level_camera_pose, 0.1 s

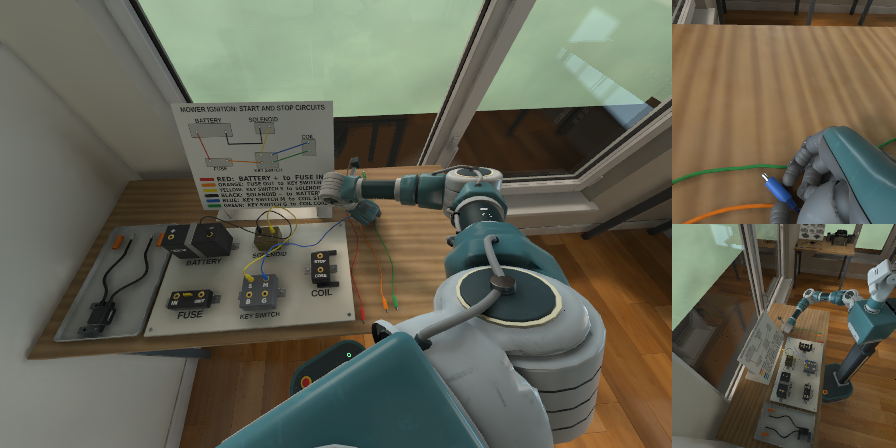R 102 645 467, 5 88 47, 89 17 -41, 7, tips 18 31 107, 18 62 107, 6 43 74, -10 40 66, -22 39 60. Base. Head -29 57. Camera 645, 0 84 54, 100 0 0
R526661367505588547589517459007t500500500i500500500m500500500r500500500l500500500 B500500500 E500500

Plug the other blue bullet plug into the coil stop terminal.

R525662367504588547589518459005t500503500i500498501l501500500 E501500
